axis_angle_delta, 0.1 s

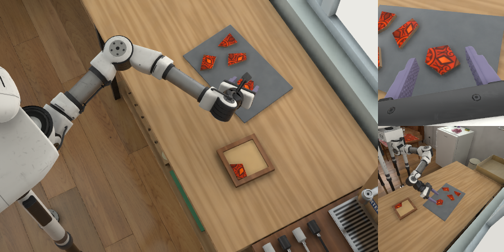R 878 -236 70, 74 29 -60, 36 -93 0, 70. Camera 110 -835 1716, 29 33 -90, 74 -67 -1

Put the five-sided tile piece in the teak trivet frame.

position: 1.4 1.0 -0.7; rotation: 0.00 0.00 1.00 9.0
